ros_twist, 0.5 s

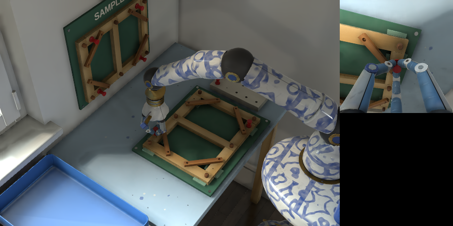R 625 121 53, 0 0 -100, 95 -30 0, 6, tips 0 -9 146, 10 6 146, -10 6 145. Base. Camera -96 1017 1352, 41 -56 -72, -81 -59 0

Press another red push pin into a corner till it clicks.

twist: {linear: {x: -0.003, y: -0.002, z: -0.026}, angular: {x: 0.03, y: -0.02, z: -0.02}}
gripper: {position: 0.000}
thumb: {thumb_x: 0.000, thumb_y: 0.000, thumb_z: 0.000}
index: {index_x: 0.000, index_y: 0.000, index_z: 0.000}
middle: {middle_x: 0.000, middle_y: 0.000, middle_z: 0.000}
cmd_vel: {linear: {x: 0.000, y: 0.000}, angular: {z: 0.000}}
